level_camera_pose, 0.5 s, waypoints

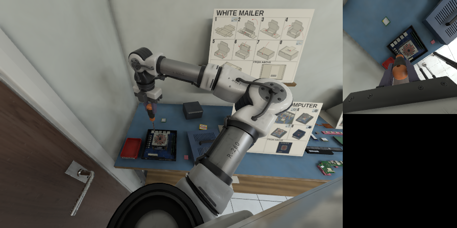R -96 365 394, 1 100 1, 87 0 -48, 31. Base. Head -16 45. Camera 622, 0 71 71, 100 0 0
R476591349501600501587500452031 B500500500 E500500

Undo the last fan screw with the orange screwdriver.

R476593348501600500508500400021
